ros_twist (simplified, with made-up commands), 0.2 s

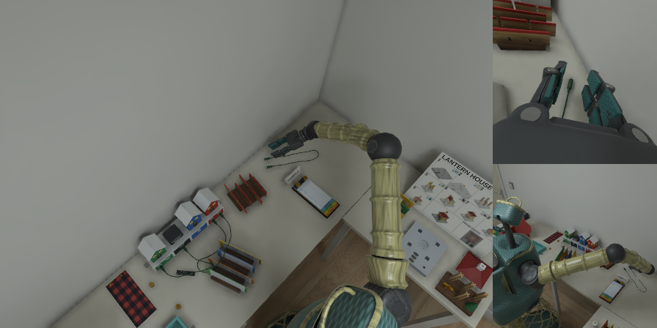R 888 -370 79, 29 79 -54, 94 -34 1, 40. Camera 165 253 1568, 42 -27 -87, -53 -85 0

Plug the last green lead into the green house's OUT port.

twist: {linear: {x: 0.012, y: 0.031, z: -0.042}, angular: {x: 0.00, y: 0.00, z: 0.00}}
gripper: {position: 0.032}
